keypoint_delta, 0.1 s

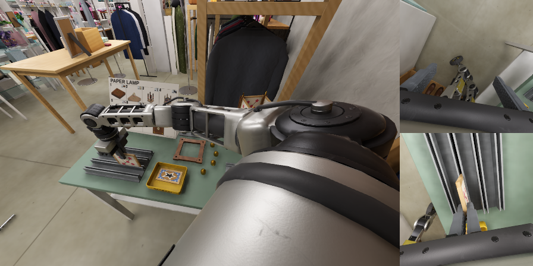R -324 466 334, 0 100 0, 16 0 99, 5. L -410 243 -259, 0 100 0, -20 0 98, 110. Base. Head -50 45. Camera 574, 0 71 71, 100 0 0

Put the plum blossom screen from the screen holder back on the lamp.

R500493500501500505499500495 L500500500 E501500
